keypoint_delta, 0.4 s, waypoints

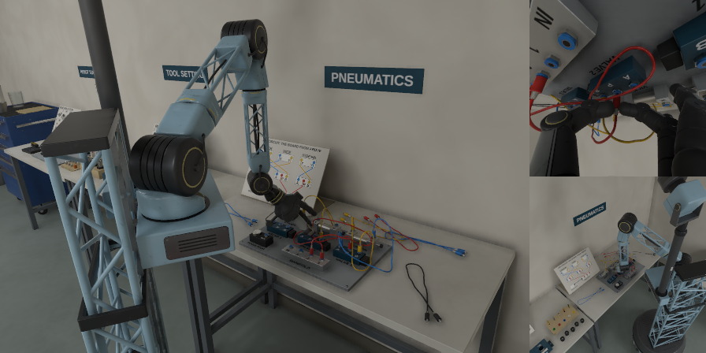R 131 722 1280, 65 76 7, -10 0 100, 5, tips 0 -17 158, 30 95 176, 0 12 161, -30 94 176. Camera 795, -2 37 93, 100 6 0

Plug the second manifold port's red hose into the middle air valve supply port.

R500510501499501504500501494t500516490i500500500m500476484r500500500
